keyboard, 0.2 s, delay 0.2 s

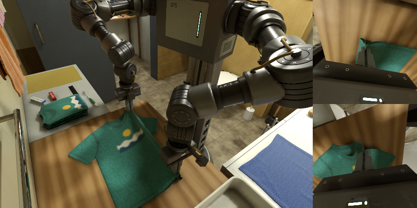R -130 556 680, 0 100 0, 85 0 52, 4. L 71 557 348, 0 100 0, -86 0 -52, 4. Base. Camera 1513, 0 62 79, 100 0 0

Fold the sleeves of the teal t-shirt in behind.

R> a8 r16 s2 q1 z2 L> d2 r16 w5 q2 z2
